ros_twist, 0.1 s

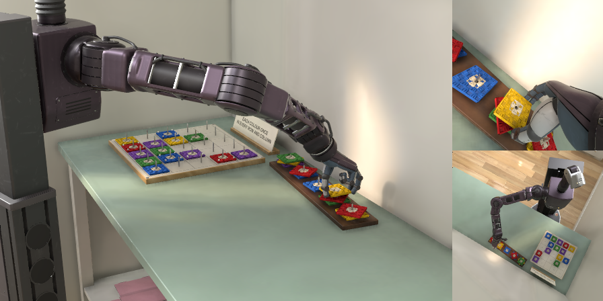R 506 -463 46, 0 0 -100, 91 -40 0, 55, tips 13 6 104, 20 73 105, 5 74 105, -8 34 51, -18 34 46. Base. Camera -774 -1384 717, 66 67 -34, 71 -70 -1

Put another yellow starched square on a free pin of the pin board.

twist: {linear: {x: -0.002, y: -0.001, z: 0.051}, angular: {x: 0.00, y: 0.00, z: 0.00}}
gripper: {position: 0.040}
thumb: {thumb_x: 0.000, thumb_y: 0.000, thumb_z: 0.000}
index: {index_x: 0.000, index_y: 0.000, index_z: 0.000}
middle: {middle_x: 0.000, middle_y: 0.000, middle_z: 0.000}
ring: {ring_x: 0.000, ring_y: 0.000, ring_z: 0.000}
little: {little_x: 0.000, little_y: 0.000, little_z: 0.000}
cmd_vel: {linear: {x: 0.000, y: 0.000}, angular: {z: 0.00}}
